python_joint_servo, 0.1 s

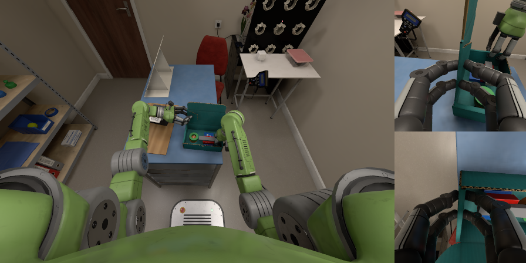R joints -9 -37 82 62 39 -120 -40, 466 -143 902, 17 -1 -99, 1 100 -1, 3, tips 19 -7 146, 18 12 145, -18 8 145, -18 -10 146. L joints 10 2 69 15 106 -112 30, 577 43 987, 10 -93 -34, -99 -10 -2, 2, tips 18 11 143, 18 -7 141, -18 -11 142, -18 5 140. Torso joints 740. Base. Head 0 57. Camera 103 1 1573, 54 0 -84, 0 -100 0
right.servo_j([-0.164, -0.647, 1.424, 1.086, 0.672, -2.089, -0.696])
right.gripper.move(0.003)
right.move_thumb(0.019, -0.007, 0.146)
right.move_index(0.018, 0.012, 0.145)
right.move_middle(-0.018, 0.008, 0.145)
right.move_ring(-0.018, -0.010, 0.146)
left.servo_j([0.168, 0.029, 1.197, 0.265, 1.855, -1.950, 0.520])
left.gripper.move(0.002)
left.move_thumb(0.018, 0.011, 0.143)
left.move_index(0.018, -0.007, 0.141)
left.move_middle(-0.018, -0.011, 0.142)
left.move_ring(-0.018, 0.005, 0.140)
torso.move(0.740)
base.move(0.000, 0.000, 0.000)
head.move(0.002, 0.998)

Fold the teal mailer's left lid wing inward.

right.servo_j([-0.167, -0.642, 1.425, 1.082, 0.677, -2.087, -0.696])
right.gripper.move(0.000)
right.move_thumb(0.019, 0.023, 0.125)
right.move_index(0.018, -0.031, 0.114)
right.move_middle(-0.018, -0.032, 0.113)
right.move_ring(-0.018, 0.033, 0.114)
left.servo_j([0.149, 0.030, 1.186, 0.268, 1.847, -1.924, 0.515])
left.gripper.move(0.000)
left.move_thumb(0.018, -0.004, 0.135)
left.move_index(0.018, 0.011, 0.132)
left.move_middle(-0.018, 0.014, 0.129)
left.move_ring(-0.018, -0.013, 0.129)
